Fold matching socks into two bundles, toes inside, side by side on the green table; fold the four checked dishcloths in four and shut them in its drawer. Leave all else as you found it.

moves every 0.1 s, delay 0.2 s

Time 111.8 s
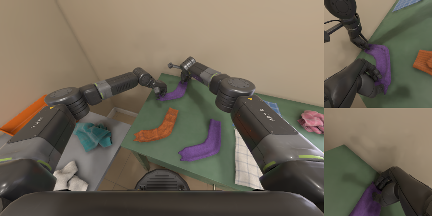C552 R538633414500600501525500597016t515531624i521563625m504561624r487560622l472562609e560567317 L498633378501600500421501438012t515468624i521443625m504439625r487443622l472438610e422573312 E500552

R500502495t500502501i500495500m500497501r500495500l500495500 L502502501t500495500i500505500m500504500r500506499l500506500
R499502495t500502501i500495500m500496501r500494500l500495500 L502503501t500495500i500505500m500504501r500506499l500506500
R500502495t500503500i500495500m500496500r500494500l500495500 Lt500494499i500505499m500504500l500506500
Rt500504500i500495500m500495500r500494500l500495500 Lt500494499i500504499m500505500l501505499
Rt500504500i500495500m500495500r500495500l500495500 L500502499t500498499i500504499m500505500
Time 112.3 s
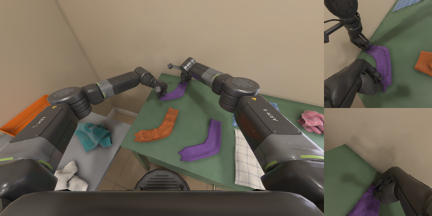C552 R537633412500600501525499597004t515537624i521556626m504555625r487552622l472554609e563567317 L500633379500600500421500438002t515464625i521449626m504446625r487452621l472448610e423573313 E500552

Rt500504500i500494499m500496500 Lm500505500
R500503498t500505500i500493499m500495500 Lt500496499i499502500
Rt500502500m500495500 Lt501484495i499507497m500502498
Rt501513495i499492497m500497498 Lt502473490i498512495m501504497
Rt502525490i498486494m501494496 Lt503466484i498518492m501507495
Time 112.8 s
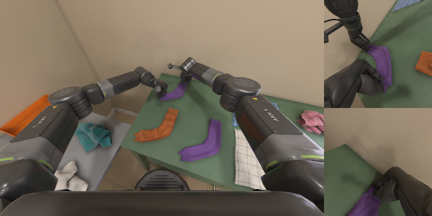C552 R538633412500600501525499597000t515537625i522552626m504550626r487547622l472549609e563567317 L500633379500600500421500438000t516464625i522450626m504450625r487453621l473451609e424573313 E500552

Rt504534484i498481492m501492495 Lt503467485
hold
Lm500507496
hold
hold
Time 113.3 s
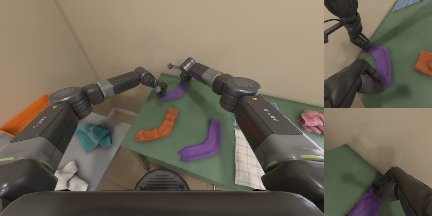C552 R537633412500600501525499597000t514539625i520552626m503550625r487547622l472549609e563567317 L500633379500600500421500438000t515463625i520449626m504450625r487453621l473451609e424573313 E500552

R502495498 L500494499
R502486498 L500485499500499500500
R502478498 L501477499500499500500
R502473496499500500500 L502474497
R503470494 L503471494
R504469491 L503469492
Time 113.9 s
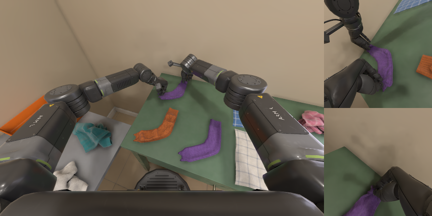C553 R538626411500600500525500597000t514539625i520552626m503550625r487547622l472549609e567563317 L500626378500600500422500438000t515463625i520449626m503450625r487453621l473451609e422570313 E500552

R505467489 L505467489
R507467486 L506467487e495481502
R508469483 L507470483
R508474481 L508475481
R508483480 L509483479
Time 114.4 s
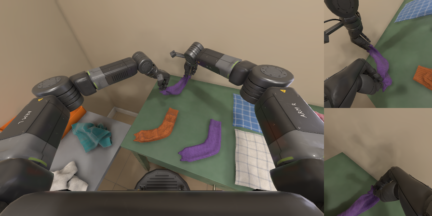C553 R541611406500600500525500597000t514539625i520552626m503550625r487547622l472549609e579554315 L502611373500600500422500438000t515463625i520449626m503450625r487453621l473451609e419562314 E500552

R509491479 L509490479
R510496476 L509496477
R510497473 L510497474
R510498470 L510498469
R511498467 L510498466
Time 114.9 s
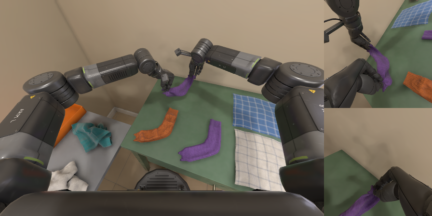C553 R545606395500600500525500597000t514539625i520552626m503550625r487547622l472549609e592551310 L507606362500600500422500438000t515463625i520449626m503450625r487453621l473451609e417560313 E500552

R511498464 L511498464
R511498462 L512498463e502498501
R512498462 L512499461e502498501
R513498460 L512498460
R512498459 L513498459
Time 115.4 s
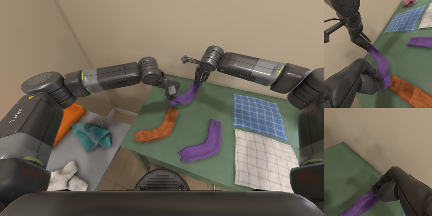C552 R552606375500600500525500597000t514539625i520552626m503550625r487547622l472549609e606550302 L514605343500600500422500438000t515463625i520449626m503450625r487453621l473451609e416559313 E500552

R512498459 L513499459
R513499460 L513499459
R513499460 L513499460
R512499462 L513499462e517500505
R513499463 L513499462
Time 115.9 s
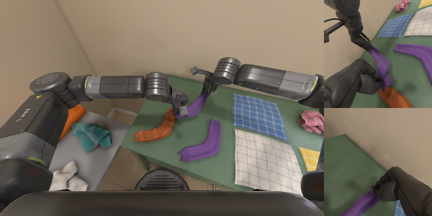C552 R558605357499600500525500597000t514539625i520552626m503550625r487547622l472549609e619550290 L520605325500600500422500438000t515463625i520449626m503450625r487453621l473451609e421561315 E500552

R512499466 L512499466
R512499467 L512500468
R512501469 L512502469
R513504470 L512503469
R512506472 L512506472
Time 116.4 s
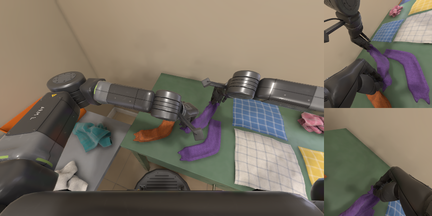C552 R566606338500600500525500597000t514539625i520552626m503550625r487547622l472549609e628550276 L528606306500600500422500438000t515463625i520449626m503450625r487453621l473451609e432562317 E500552

R511507473 L512508473
R511508474 L512508474e525506500
R511509476 L511508475e525505499
R511509478 L510509477e524507498
R510509479 L510510478
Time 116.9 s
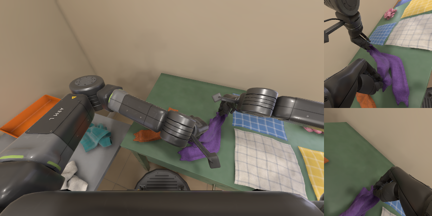C552 R571610327500600500525500597000t514539625i520552626m503550625r487547622l472549609e633552263 L533610295500600500422500438000t515463625i520449626m503450625r487453621l473451609e444566318 E500552

R509508480 L509508480e521517494
R508507482 L508507483e518523492
R505504489 L505504490e511517494
L501501496
hold
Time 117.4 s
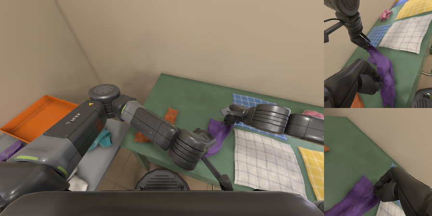C552 R576614318500600500525501597000t514539625i520552626m503550625r487547622l472549609e636552252 L538614286500600500422500438000t515463625i520449626m503450625r487453621l473451609e453574315 E500552

hold
hold
hold
hold
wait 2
R498499501 L498500501
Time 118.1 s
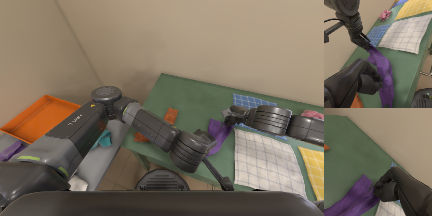C552 R576614318500600499525501597000t514539625i520552626m503550625r487547622l472549609e636552252 L538614285500600500422500438000t515463625i520449626m503450625r487453621l473451609e453574315 E500552

hold
hold
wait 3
R501504498 L501504498e503507497
R504509497501501499500 L504509497e505515494
R505513497 L505513496e505523491
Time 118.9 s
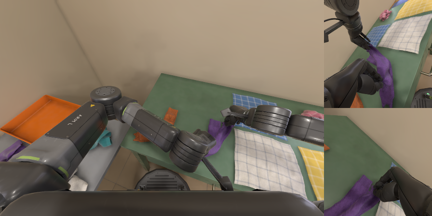C552 R576615318500600499525501597000t514539625i520552626m503550625r487547622l472549609e636552252 L538615285500600500422500438000t515463625i520449626m503450625r487453621l473451609e453575315 E500552

R504514497 L504514497e503527489
R502515499 L502515499e499529487
R499515501 L499515501e495528486
R494515505 L494515504e489525487
R490516507 L489516506e484518491
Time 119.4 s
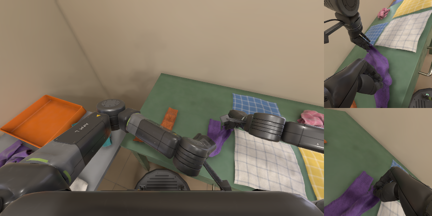C552 R578622317500600500526500597000t514539625i520552626m503550625r487547622l472549609e636553252 L540622285500600500422500438000t515463625i520449626m503450625r487453621l473451609e452588309 E500552

R487515509 L487515508
R487513509 L487514508
R488511509500501500500 L488511508
R489509509 L488509508
R489507508500502500500 L488507507
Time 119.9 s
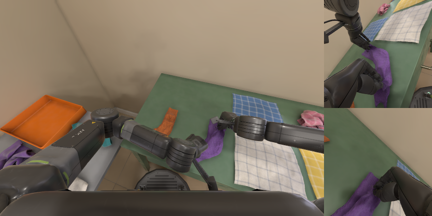C552 R573630321500600500526500597000t514539625i520552626m503550625r487547622l472549609e633557262 L535630288500600500422500438000t515463625i520449626m503450625r487453621l473451609e444594307 E500552

R490505507500503500500 L489506506
R494502504 L493503503
hold
R499500500
hold
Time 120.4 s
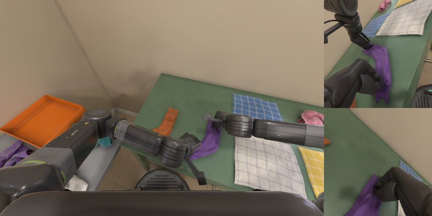C552 R570632324500600500529500596000t514539625i520552626m503550625r487547622l472549609e631560268 L531632290500600500422500438000t515463625i520449626m503450625r487453621l473451609e438594306 E500552

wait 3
R499499501t504528487i500484493m501494497r500503500l500502500 L498499500t503472487i500515493m501504497r500498501l499498501
R500499502t502510495i501499499m500506500r500510501l498509501 L497500499t502489495i501500499m501493500r500492501l498493501
R500499503t501489499i502515500m500516500r499518501l499521501 L497500498t500510499i501486501m500483501r499482501l498481501
R500499503t501481500i501519500m500521501r500519500l500520500 L497500498t499519500i500480499m500480501r500480500l500480500
R500499503t501477501i500518499m501516500r501512499 L497499498t499522501i499480498m500484500
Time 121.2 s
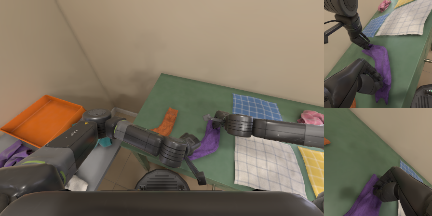C552 R570632325500600500529500596001t515540623i521556626m504556625r487557623l470559610e630560269 L530632290500600500422500438002t516460623i521444626m504442625r487444622l471442610e438594306 E500552

R500499503t500488501i500510499m501510500r501508499l501508499 L497499498t500512501i500489499m500492500r501491499l501492499
R500499502m500504500r500507499l501505499 L497499498t500503500r500494500l501494499
R500499502i500501500r500505500 L496499498r500496500
R500499502t500501500 L496499498i500501500l500498500
R500499503l500501500 L497500498
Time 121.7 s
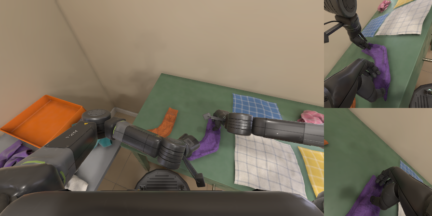C552 R570632326500600500529500596039t515519625i521574625m504573625r487572621l472575609e630560269 L529632289500600500422500438039t515480624i521426625m504427625r487427622l472425609e437594306 E500552

R500499503 L497500498
R500499503 L497499498
hold
hold
hold
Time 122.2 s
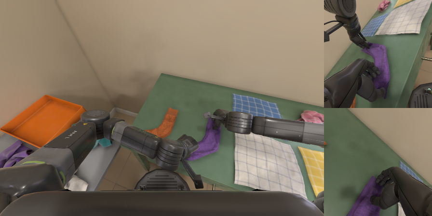C552 R570632327500600500529500596038t515520625i521574625m504574625r487574622l472576609e630560269 L528632288500600500422500438038t515480624i521427625m504427625r487426622l472424609e436595306 E500552

hold
R499491499 L499491500
R499482500 L499483500
R501476501 L498478500500502500500
R504475501 L495478502500504500500e499485509
R509475502 L491479504500508500500
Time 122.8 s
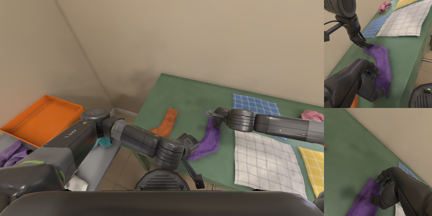C552 R571626328500600500529500596038t515520625i521574625m504574625r487574622l472576609e631558268 L528626288500600500421500439038t515480624i521427625m504427625r487426622l472424609e437593307 E500552

R513477504 L488481506500511500500
R516480505 L486484508500513500500
R516483505 L486488508500513500500
R511489503 L490493505500509500500
hold
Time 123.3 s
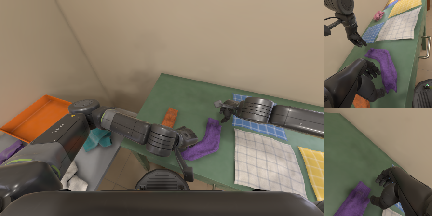C552 R578615330500600500529500596038t515520625i521574625m504574625r487574622l472576609e634553260 L522618292500600500410500455038t515480624i521427625m504427625r487426622l472424609e428583310 E500552

hold
hold
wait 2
R498499502500499500500 L498500501 B499500499
R496499504 L497500503 B498500497
R495499507500499500500e497498509 L496499504500499500500 B496500494
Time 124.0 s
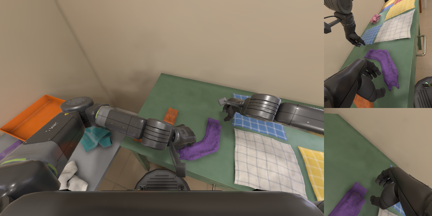C552 R579615330500600500529500596038t515520625i521574625m504574625r487574622l472576609e634553259 L522618292500600500410500457038t515480624i521427625m504427625r487426622l472424609e426582310 E500552

R493499509500498500500e497496511 L496499506500498500500 B495501491
R492499512e496499513 L495499507500498500500 B494501489
R490498514500497500500e495502514 L494499509500497500500 B492501488
R488499517500497500500e494502517 L493499511500497500500 B491500486
R488499519501496500500e491500520 L492499512500497500500 B490500484
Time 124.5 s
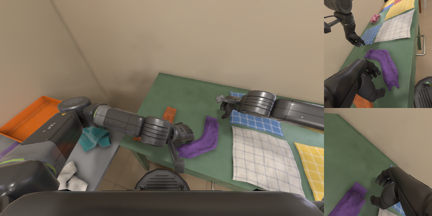C552 R576615335500600500526500597038t515520625i521574625m504574625r487574622l472576609e632553264 L520618295500600500411500455038t515480624i521427625m504427625r487426622l472424609e424582310 E500552

R487499521501496500500 L492499513500496500500 B489501482
R485498522500496500500 L491499515500496500500 B488501481
R482498523500496500500 L489499516500496499500 B487501479
R481498524501495500500 L488499516501495499500 B487501478
R481499525501495500500 L488499516501495500500 B486502477
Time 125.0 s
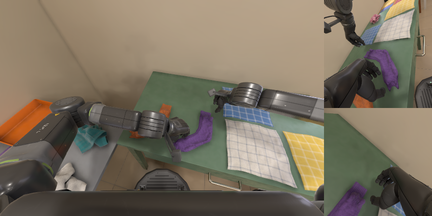C552 R569615347500600500519500598038t515520625i521574625m504574625r487574622l472576609e627553276 L516618303500600499414500448038t515480624i521427625m504427625r487426622l472424609e418580309 E500552

R480499526500495500500 L488499516500495500500 B486502477
R479499526500495500500 L487499517500495500500 B485501476
R478498525501495500500 L486499516500495500500 B486501476
R478498524501495500500 L487499516500495500500 B486501476
R478499523500496500500 L487499516500495500500e488493497 B486501478
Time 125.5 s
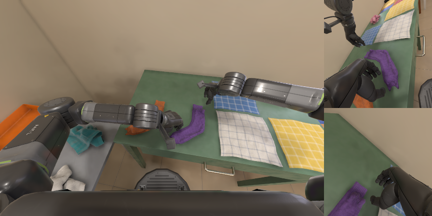C552 R559615360500600500510500600038t515520625i521574625m504574625r487574622l472576609e620554288 L510618312500600500419500441038t515480624i521427625m504427625r487426622l472424609e412579306 E500552

R478499523500496500500 L487499515500495500500 B486501478
R479498521501495499500 L487499514501495500500 B487501479
R480498519501495500500 L487499512501496500500 B488501480
R481498517501496500500 L488499512500496500500 B488501482
R483499516500497500500 L489499511500497500500 B489501483
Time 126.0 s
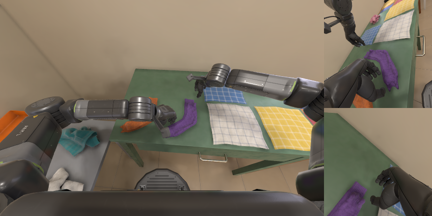C552 R550616371501600500502500600038t515520625i521574625m504574625r487574622l472576609e610554297 L504618319500600500424500435038t515480624i521427625m504427625r487426622l472424609e406577305 E500552

R484499514500497500500 L490499509500497500500 B491501485
R486499512500497500500 L491499508500497500500 B492501486
R488499510 L493499507500497500500 B493501488
R491498508501498500500 L494499505 B494500491
R493498506 L495499503500499500500 B496500493
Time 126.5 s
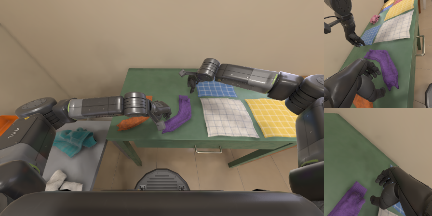C552 R541616379500600500496500600038t515520625i521574625m504574625r487574622l472576609e603555304 L499618325500600500428500430038t515480624i521427625m504427625r487426622l472424609e403576303 E500552

R495499503 L497499502500499500500 B497500495
hold
R499499500
hold
hold
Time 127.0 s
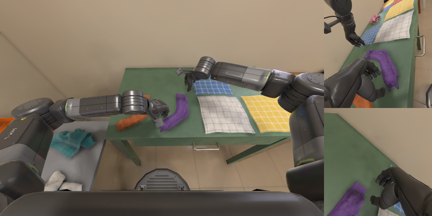C552 R539615381500600500495500600038t515520625i521574625m504574625r487574622l472576609e601555306 L498618326500600500429500429038t515480624i521427625m504427625r487426622l472424609e402576302 E500552

hold
L500499498500496500500t500502500i500498500m500498500r500498500l500498500
L500499498500492500500t500505500i500495500m500495500r500495500l500495500
L500499498500490500500
L499499498500489500500
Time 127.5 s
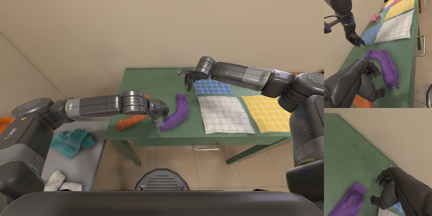C552 R539615381500600500495500600038t515520625i521574625m504574625r487574622l472576609e601555306 L498618326500600499433500426042t515481624i521425625m504424625r487424622l472422609e402577302 E500552

L499499498500488500500
L499500498501487500500
L500500497501486500500
L500500497500485500500
L500499498500485500500
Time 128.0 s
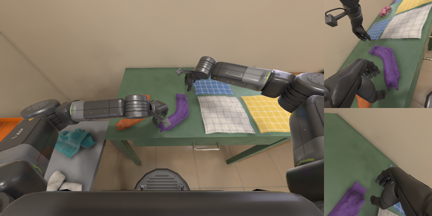C552 R539615381500600500495500600038t515520625i521574625m504574625r487574622l472576609e601555306 L498618325500600500449500414047t515484624i521422625m504422625r487422622l472419609e406580303 E500552

L500500498500484500500
L500500498500484500500
L499500498500484501500e516504505
L499501498500484501500
L500501499500483500500
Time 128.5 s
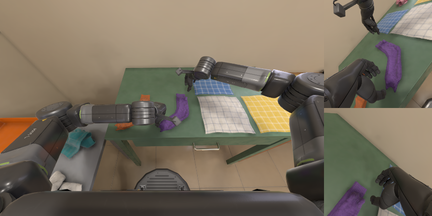C552 R539615381500600500495500600038t515520625i521574625m504574625r487574622l472576609e601555306 L498619325500600500477500403047t515484624i521422625m504422625r487422622l472419609e413583305 E500552

L500501499500483500500
R499499499 L500500499501484500500
L500501498500484500500e518505503
L500502498500483500500e517499506
L500502498500484501500e516493508
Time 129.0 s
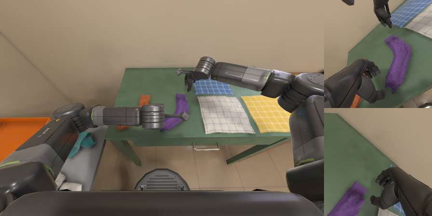C552 R539616381500600500495500600038t515520625i521574625m504574625r487574622l472576609e600555306 L498619324500600500503500400047t515484624i521422625m504422625r487422622l472419609e422587306 E500552

L500501499500485501500e514486511
L500502499500485500500e513479513
L501504500500485500500e513475514
L501506500500485500500e514479511
L502508499500486500500e515484508
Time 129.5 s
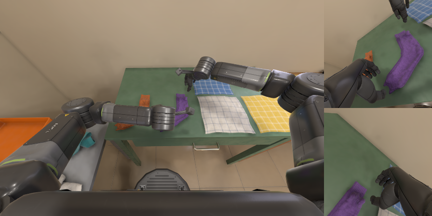C552 R539616381500600500495500600038t515520625i521574625m504574625r487574622l472576609e600555306 L498621324500600500531500405047t515484624i521422625m504422625r487421622l472419609e429579312 E500552

L503509498500487500500e514487507
L503509499500489500500e514491505
L502508499500490500500e512495503
L501507500500491500500e510497502
L501504499500494500500e507498501
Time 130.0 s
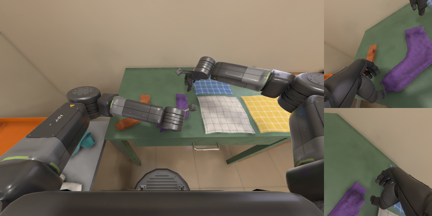C552 R539616381500600500495500600038t515520625i521574625m504574625r487574622l472576609e600555306 L500626324500600500552500415048t515484624i521422625m504422625r487421622l472419609e436574315 E500552

hold
hold
L499499499
hold
hold
hold
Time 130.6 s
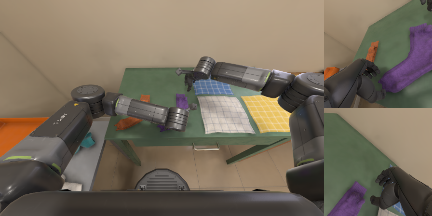C552 R539616381500600500495500600038t515520625i521574625m504574625r487574622l472576609e600555306 L500627324500600500558500418048t515484624i521422625m504422625r487421622l472419609e438573315 E500552

hold
L500499498
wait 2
L499499499
hold
L500503501
L503510503
L504514503
L502515501
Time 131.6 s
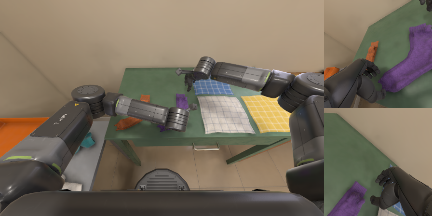C552 R539616381500600500495500600038t515520625i521574625m504574625r487574622l472576609e600555306 L501629325499600500558500418048t515484624i521422625m504422625r487421622l472419609e439574315 E500552

L500511500
L499507499
L498503499
hold
hold
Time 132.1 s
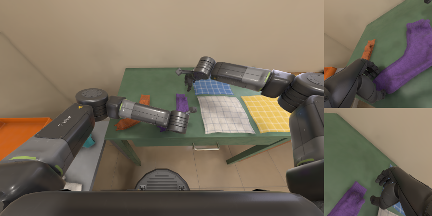C552 R539616381500600501495499600038t515520625i521574625m504574625r487574622l472576609e600555306 L502634326500600500558500418048t515484624i521422625m504422625r487421622l472419609e440577314 E500552

L499502499
Lt501500501
Li500499501
hold
L498502499
Lt501501500
Lt501497500i500503500m500503500r500503500l500503500
Lt500495500i500506500m500505500r500505500l500505500
L498501499m500505500r500505500l500505500
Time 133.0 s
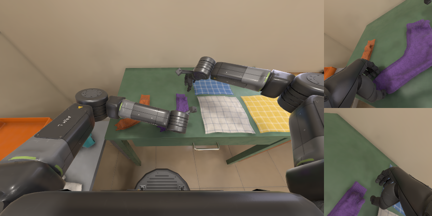C552 R539616381500600500495500600038t515520625i521574625m504574625r487574622l472576609e600555306 L502634326500600500558500418047t515484625i521422626m504422625r487422622l472420609e439577315 E500552

Lt500495500i500507500m500505500r500505500l500505500
Lt500495499i500507499m500505500r500505500l500505500
Lt500495499i500507499m500505500r500505500l500505500
Lt500495500i500507500m500505500r500505500l500505500
Lm500505500r500505500l500505500
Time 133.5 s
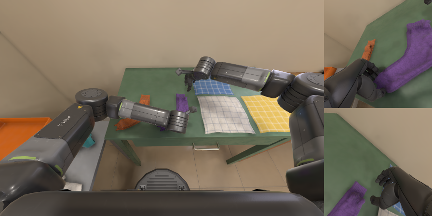C552 R539616381500600500495500600038t515520625i521574625m504574625r487574622l472576609e600555306 L502634326500600500558500418033t515479624i521431625m504431625r487431622l472428609e439577314 E500552

Lt500496500i500505500m500505500r500505500l500505500
L499502498t500495500i500507499m500505500r500505500l500505500
Lt500495500i500507499m500505500r500506500l500505500
Lt500495500i500506500m500505500r500506500l500505500
Lt500495500i500504500m500505500r500506500l500505500
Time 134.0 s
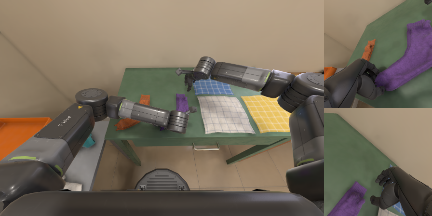C552 R539616381500600500495500600038t515520625i521574625m504574625r487574622l472576609e600555306 L502634326500600500558500418020t515473624i521439625m504439625r487439622l472436609e439577314 E500552

L498501500t500494500i500505500m500505500r500506500l500505500
Lt500494500i500506500m500505500r500506500l500505500
Lt501492500i500505500m500505500r500506500l500505500
Lt501492500i500506500m500505500r500506500l500505500
Lt501491499i500506499m500506500r500505500l500505500
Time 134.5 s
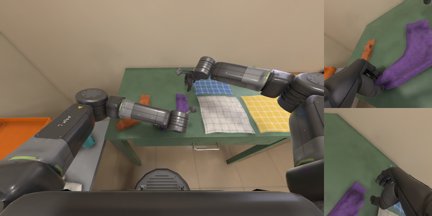C552 R539616381500600500495500600038t515520625i521574625m504574625r487574622l472576609e600555306 L502634326500600500558500418007t514469625i521446626m504447626r487449622l472445609e439577315 E500552

Lt501490499i500507499m500506500l500505500
hold
Lt502482495i499508497m501504497
L497501499t503470489i498514494m501508495
Lt505461483i497518491m501511494
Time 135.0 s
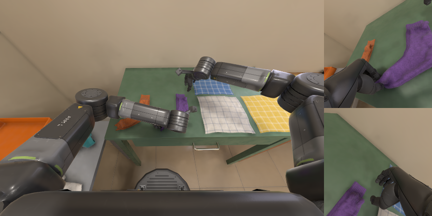C552 R539616381500600500495500600038t515520625i521574625m504574625r487574622l472576609e600555306 L502633326500600500558500418001t514467626i522451625m504450627r487453622l472451609e439576315 E500552

L498501499i496517492
hold
L498502498
hold
hold
L498501499
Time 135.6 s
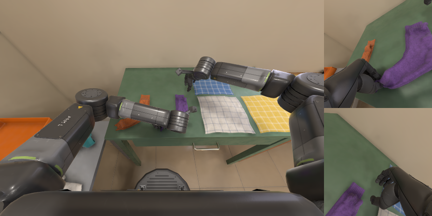C552 R539616381500600500495500600038t515520625i521574625m504574625r487574622l472576609e600555306 L502633326500600500558500418000t513463626i521451625m501450626r487453622l472451609e439576314 E500552

hold
L498502499
hold
hold
L498501498
hold
hold
L498502499
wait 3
L499495499e501492503
L499489499e503482506
L501483500500499500500e505475508
L503481501500498499500t506465484e506473507
